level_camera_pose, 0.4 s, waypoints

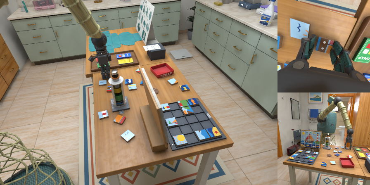R -247 629 974, 0 100 0, -15 0 99, 55. Base. Camera 653, -4 63 77, 100 6 0
R438657494500600500485500599055 B500500500

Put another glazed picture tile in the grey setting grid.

R438657494500600500485500599030
